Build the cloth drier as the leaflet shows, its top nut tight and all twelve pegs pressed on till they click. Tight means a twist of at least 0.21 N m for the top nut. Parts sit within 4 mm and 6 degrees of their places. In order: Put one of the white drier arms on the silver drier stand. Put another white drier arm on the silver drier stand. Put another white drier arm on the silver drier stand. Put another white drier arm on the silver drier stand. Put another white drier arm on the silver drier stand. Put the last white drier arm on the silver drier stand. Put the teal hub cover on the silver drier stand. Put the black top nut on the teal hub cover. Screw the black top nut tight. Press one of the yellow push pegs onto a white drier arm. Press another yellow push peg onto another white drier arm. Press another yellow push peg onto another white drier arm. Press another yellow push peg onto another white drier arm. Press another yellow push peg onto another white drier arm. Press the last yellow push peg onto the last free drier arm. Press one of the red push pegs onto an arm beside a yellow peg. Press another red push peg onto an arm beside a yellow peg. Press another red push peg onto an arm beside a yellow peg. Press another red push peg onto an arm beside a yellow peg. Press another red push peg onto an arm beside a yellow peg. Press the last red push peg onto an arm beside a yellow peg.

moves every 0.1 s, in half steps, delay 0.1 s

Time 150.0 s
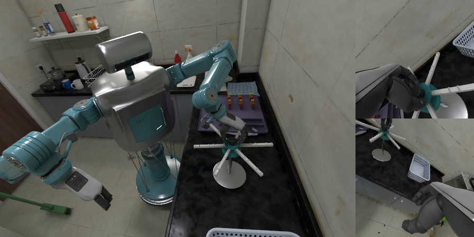C539 R421615307479597515586526455052t515514624i521580625m504580625e350596330 L536630362499600500400499503037t515479625i524428625m507427625e539568429

L499500502501386498500t500494500i500505500e441506430
L497498500501408498500t500494500m500505500
L498500499501454498500t500499500i500505500m500505500
L500500500501508498500i499500500m500501500
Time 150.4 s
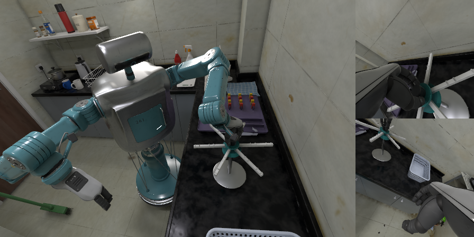C539 R420615307479597515586526455052t515514624i521580625m504580625e350597330 L535630362500600500431500428027t515474625i524432625m507431625e527571413

L500500500500564500500t501496499i499501500m500502499e520474536
L500500500500600500500t501491498i499502499m500502499
L500500500500610500500t501488497i499505499m500504498
L500500500499612502500t500490498
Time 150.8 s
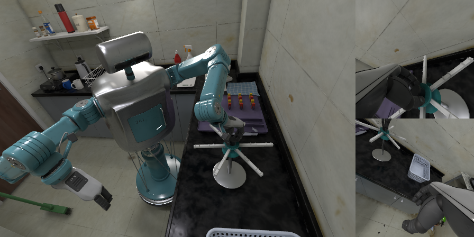C539 R420615307479597515586526456052t515514624i521580625m504580625e350596330 L536630362500600500408500461026t516473624i524432625m506432625e531567420

L502500501499612502500i500505499m500505499
L500500500500612500500t499491498
L501500498500610500500e550522591
L501500498500610500500t499492498m500503499
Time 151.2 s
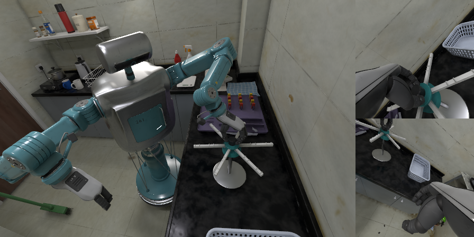C539 R421615307479597515586526456052t515514624i521580625m504580625e350596330 L535630362500600500409500542024t516472624i524433625m506433625e543567438

L500500500500608500500t498493498i499503499
L501500498499590502500t498491498m500503499e525530558
L501500498499550502500t496490497i499504499m500505498
hold
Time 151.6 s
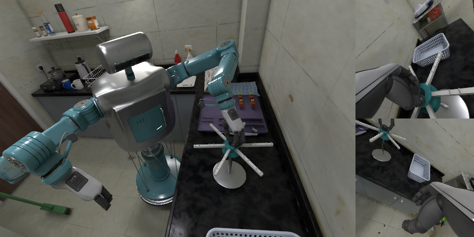C539 R421615307479597515586526455052t515514624i521580625m504580625e350597330 L535630362500600500464500593024t518472624i523434625m506433625e551574453

Lt494491497
Lt493491498i500502500
L504500501500500500500t496494499i500501500m500503499
L504500501500504500500t499499500i500501500m500501500
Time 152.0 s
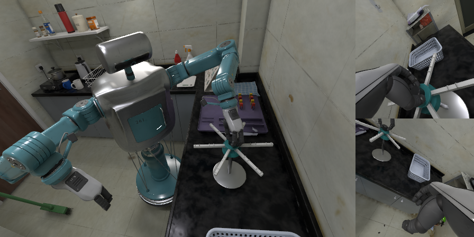C539 R420615307479597515586526456052t515514624i521580625m504580625e350597330 L535630362500600499470500595023t519472624i523435625m506433625e551574455

L504502501503490500500t500501500i500499500m500499500
L503502500503452500500t499502500i500498500m500498500
L503502500502422501500t499502500i500497500m500497500
L500502500500410500500t499502500i500498500m500497500e472468439
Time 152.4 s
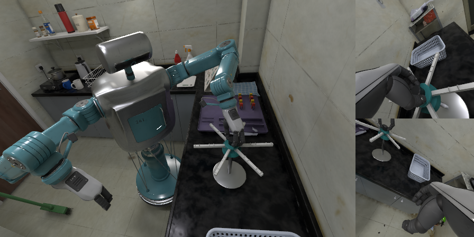C539 R421615307479597515586526455052t515514624i521580625m504580625e350596330 L535630362500600500458500591026t519474625i524433625m506432625e551573453

L500502500500408500500t499506500i500494500m500495500
L500500500501408498500t498506500e458472424
L500500500501422498500t497505500
L498500499501456498500i500498500
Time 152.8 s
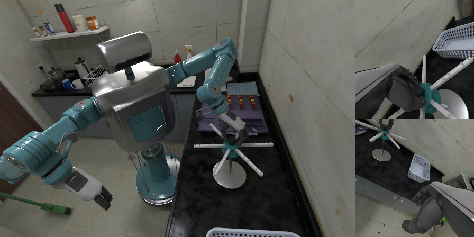C539 R421615307479597515586526455052t515514624i521580625m504580625e350596330 L536630362500600500407500538037t518480625i524427625m506427625e542566436

hold
Lm501499500
hold
hold
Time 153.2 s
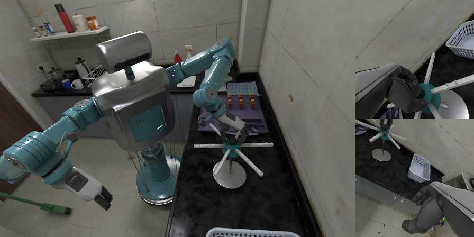C539 R421615307479597515586526456052t515514624i521580625m504580625e350596330 L536631362500600500403500526040t516481625i524426625m507426625e541566434

L500500503
Lt499495500i500504500m500505500
Lt499494500
Li500504500m500505500
Lt500495500i500504500m500505500
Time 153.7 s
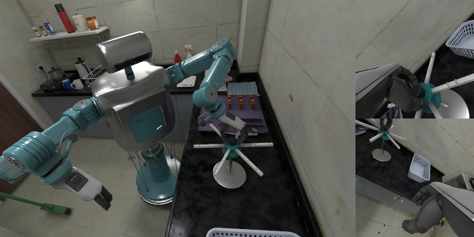C539 R421615307479597515586526456052t515514624i521580625m504580625e350596330 L536631362500600500404500526034t515478625i524429625m507429625e541566434

Lt500495500i500504500m500505500
Lt500495500i500504500m500505500
Lt500497499i500501500m500501499
Lt501488497i499505499m499505498
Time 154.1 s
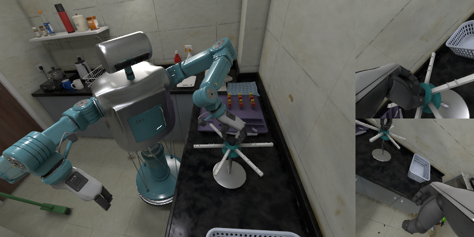C539 R421615307479597515586526455052t515514624i521580625m504580625e350596330 L536631362500600500404500526023t515472624i524433625m506434625e541566434

Lt502479493i499509497m499509496
Lt502476492i498511497m499512496
hold
Lt503476492i498512497m500512496
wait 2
L500498500500510500500
L500500500500540500500
L500500500500564500500
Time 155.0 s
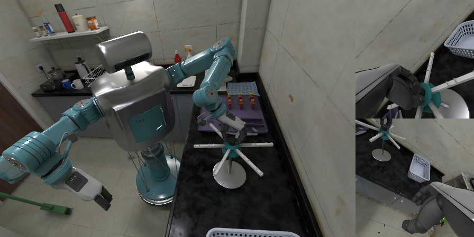C539 R421615307479597515586526456052t515514624i521580625m504580625e350596330 L536631362500600500406500533023t516472624i523433625m506434625e542566435

L500500500499570502500e530514559
L498500499499566502500t497476492m500510496
L497500498500556500500
L497500498500542500500t494476491m500509496
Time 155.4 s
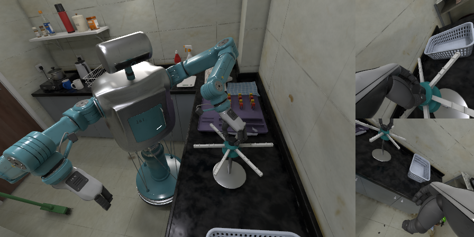C539 R421615307479597515586526456052t515514624i521580625m504580625e350596330 L536631362500600500435500576022t521471624i523433625m506436625e549571448

L497500498500522500500
Lt493477491
hold
Lt491477492
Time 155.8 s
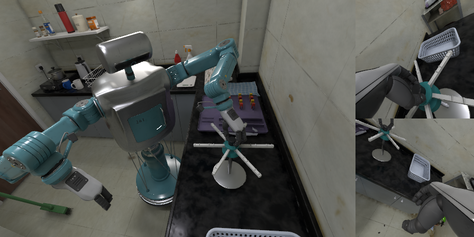C539 R421615307479597515586526455052t515514624i521580625m504580625e350596330 L536631362501600500443500582022t521471624i523432625m505436625e550572450

hold
hold
hold
Lt491477491i500513496
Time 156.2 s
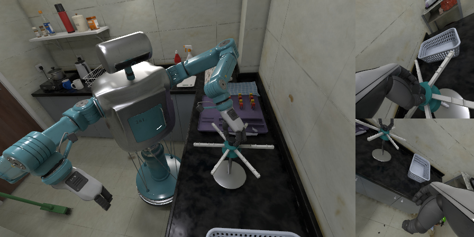C539 R421615307479597515586526455052t515514624i521580625m504580625e350596330 L536631362500600500442500582022t519471624i523432625m505435625e550572450

hold
Lt490477491
hold
hold
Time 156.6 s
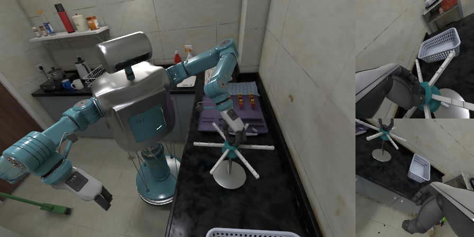C539 R421615307479597515586526456052t515514624i521580625m504580625e350596330 L536631362500600500442500582022t518471624i524433625m505435625e550572450

L500498500t495487496i499507498m501506498
L500496500t500499500i500501500m500501500
Lt500501500i500499500m500499500
L500496500t500501500i500498500m500498500
Lt499501500i500498500m500498500
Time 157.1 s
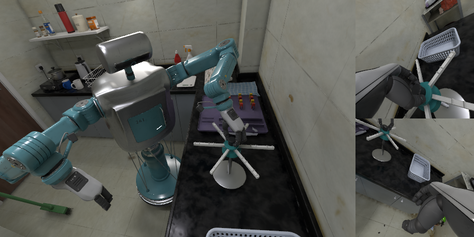C539 R421615307479597515586526456052t515514624i521580625m504580625e350596330 L536630362500600500442500582025t519473625i525432626m505434625e549572450

Lt500502500i500498500m500498500
Lt498508500i500494500m500493500
Lt497508500i499496500m501492500
Lt497505500m501495500
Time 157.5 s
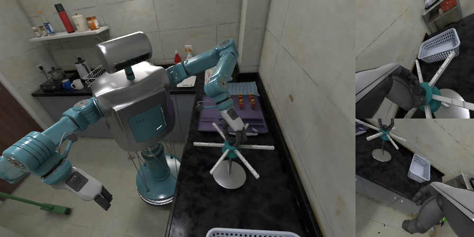C539 R421615307479597515586526456052t515514624i521580625m504580625e350596330 L536630362500600500443500582034t518477625i525427626m505429626e550572450

hold
L500500500500496500500
L498502499500472500500
L498502496500446500500e479478458
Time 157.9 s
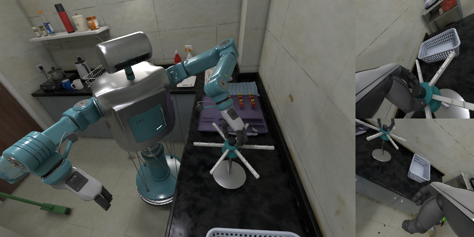C539 R421615307479597515586526456052t515514624i521580625m504580625e350596330 L536630362500600500442500581040t516481625i524426626m506425626e549572450

L500502497500434500500
L498500499500436500500t499495500i500503500m500503500
L500500500500458500500t499493500i500505500m500506500
L500500500i500505500
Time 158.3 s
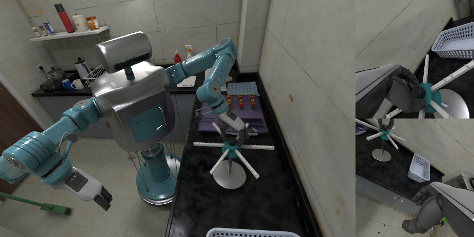C539 R420615307479597515586526455052t515514624i521580625m504580625e350596330 L535630362500600500413500549039t515480625i524426626m506426626e545568440

Lt500495500i500505500m500506500
Lt501500500i500505500m500506500
Lt500501500i500506500m500506500
Lt500495499i500502499m500502499
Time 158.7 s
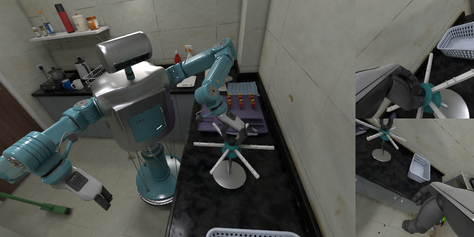C539 R421615307479597515586526456052t515514624i521580625m504580625e350596330 L536630362500600500410500543027t515475625i524433626m506433626e544568438

Lt501484496i499505498m500505497
Lt502475492i498509497m499509495
Lt502474491i498511496m499511495
L501500498500504500500i498512497m499512496
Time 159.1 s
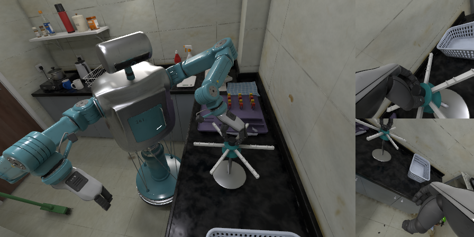C539 R421615307479597515586526456052t515514624i521580625m504580625e350596330 L535630362500600500410500543024t515473624i524433625m506433625e544568438

L501500498500522500500t502476492e506498518
L500502500500542500500i499512497
L500504500500550500500
L501504498500552500500
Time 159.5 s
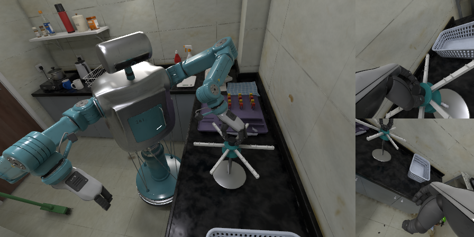C539 R421615307479597515586526456052t515514624i521580625m504580625e350596330 L535630362500600500418500557023t517472624i523433625m505435625e545568442

L500504497500546500500
L498504499500536500500t495477492i498513496m501508496
L498504499499522502500
Lt491478492
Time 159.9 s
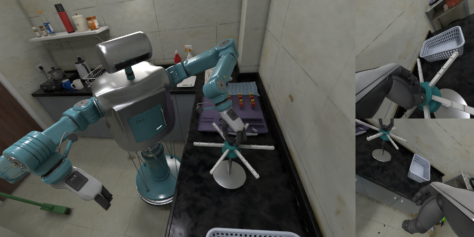C539 R421615307479597515586526456052t515514624i521580625m504580625e350596330 L536631362501600500440500580021t522471624i524433625m505437625e549572449

hold
Lt490478492
hold
Lt489478492
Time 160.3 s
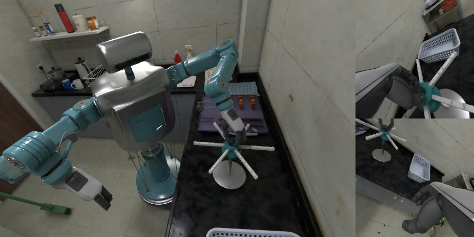C539 R421615307479597515586526455052t515514624i521580625m504580625e350596330 L536631362500600500443500582021t522471624i524433625m505436624e550572450

hold
Lt488478492
hold
hold
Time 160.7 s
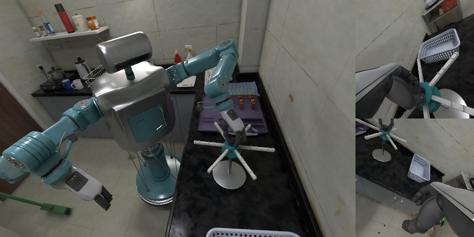C539 R421615307479597515586526455052t515514624i521580625m504580625e350596330 L535631362500600499443500582021t520471624i524433625m505436624e550572450

hold
L501500498t491481494i499511497m501508498
L500496500t496492498i500505499m501503499
Lt501500500i500499500m500499500
L498494499t501501500
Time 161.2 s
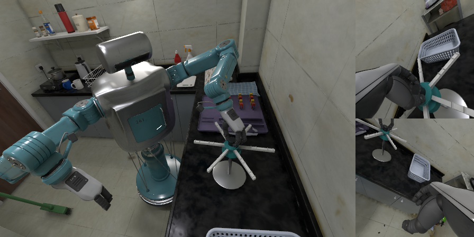C539 R421615307479597515586526456052t515514624i521580625m504580625e350597330 L536630362500600500442500582022t519472624i524433625m505436625e550572450

Lt500501500i499498500m500498500
Lt500502500i500498500m500498500
Lt500504500i500496500m500496500
Lt498508500i500495500m501492500
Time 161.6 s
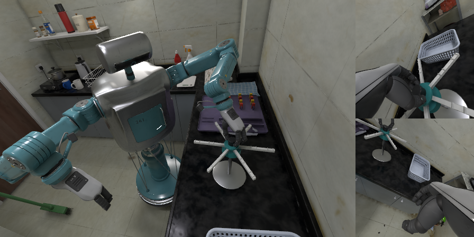C539 R421615307479597515586526456052t515514624i521580625m504580625e350596330 L535630362500600500443500582027t519474624i524430626m505433625e550572450

Lt497506500
Lt497504500m501496500
Lt497502500
L500494500t498503500i500497500m501497500e496490499
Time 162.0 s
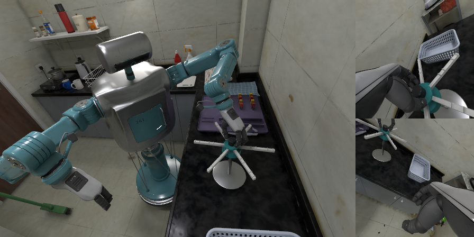C539 R421615307479597515586526456052t515514624i521580625m504580625e350596330 L535630362500600500443500582040t517480624i524426626m506425625e550572450

L500486500
L500480500
L500476500
L500474500
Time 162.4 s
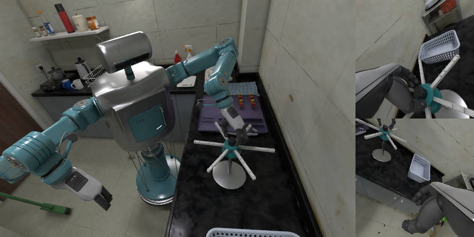C539 R421615307479597515586526456052t515514624i521580625m504580625e350596330 L535627362500600500443500582045t515483624i524423626m507423625e549570450

L505472504500498500500t500496500i500503500m500503500
L527470527500490500500t500491500i500509500m500508500
L553468552500478500500t500492500m500509500
L573478573500466500500t500493499i500504499m500503499e508500567
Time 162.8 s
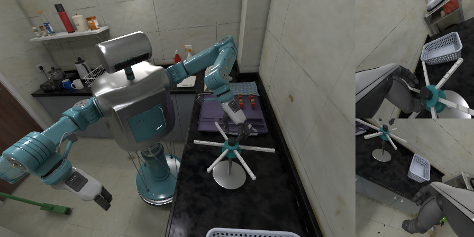C539 R420615307479597515586526456052t515514624i521580625m504580625e350596330 L538621364500600500441500580039t515480624i524426626m507425625e549569453

L579492583501458498500t500499500i500503500m500501500
L578500579503456500500t500497500i500504500m500504500
L566502568502462501500m500504500
L540500539500476500500m500504500
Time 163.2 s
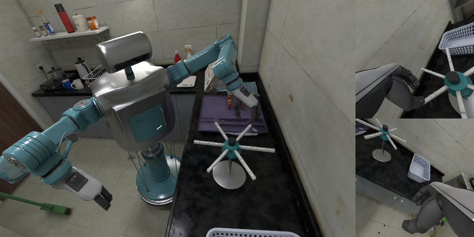C539 R421615307479597515586526456052t515514624i521580625m504580625e350596330 L554618381500600500420500560028t515474624i524432626m507430625e551571468

L513500513t500492498i499505499m500503499
Lt500499500i500500499m500501500
Li500499500
Lm500500501 B500500501
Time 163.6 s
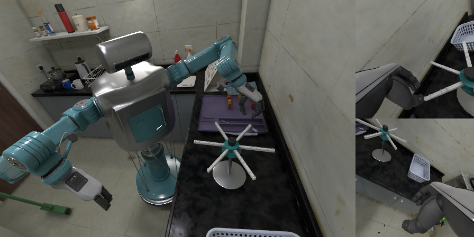C539 R420615307479597515586526455052t515514624i521580625m504580625e350596330 L559618386500600500414500552018t516469623i523437625m507435624e552573471

B500500510
L500500500 B500500527
B500500544
B499500555
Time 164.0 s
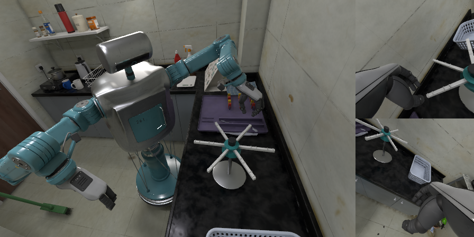C539 R426615307478597515587526459052t515514624i521580625m504580625e355596328 L561618391500600500412500548022t515471624i524434625m507435625e551573476

B499499558
B500499554
B500499543
B500500527
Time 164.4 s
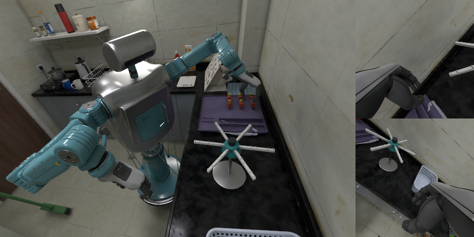C539 R450615311476597511593526474052t515514624i521580625m504580625e377596319 L569618417500600500406500533022t515471624i524434625m507435625e544573499

hold
hold
hold
hold
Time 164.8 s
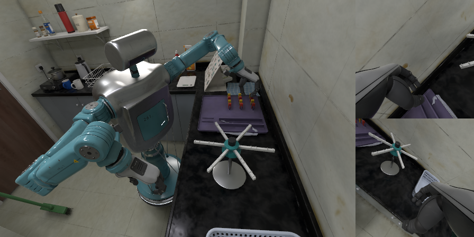C539 R457615313476597509594526479052t515514624i521580625m504580625e383596317 L571618424500600500404500528022t515471624i524434625m507435625e542573505

hold
L512500523500494500500
L528500547500488500500
L539500568500476500500
